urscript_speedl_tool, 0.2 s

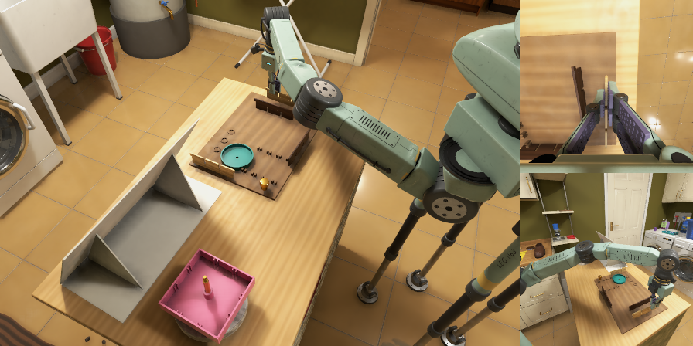R 50 789 1050, 0 100 0, 50 0 86, 3. Base. Camera 861, 0 76 65, 100 0 0

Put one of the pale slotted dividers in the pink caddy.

speedl(in_tool([-0.018, -0.063, -0.159, 0.00, 0.00, 0.13]), a=5)
rq_move(255)
set_base([0.000, 0.000, 0.00])
